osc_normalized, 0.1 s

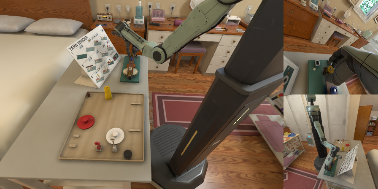R 676 111 76, -1 0 -100, 41 -91 -1, 32, tips 20 31 148, 31 82 150, 8 82 149, -13 48 78. Base. Camera -282 526 630, 62 -35 -70, -45 -89 5

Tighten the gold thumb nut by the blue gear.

[-0.002, 0.001, 0.002, 0.001, -0.002, 0.232, 0.42, 0.000, 0.000, 0.000, 0.000, 0.000, 0.000, 0.000, 0.000, 0.000, 0.000, 0.000, 0.000, 0.000, 0.000, 0.000]
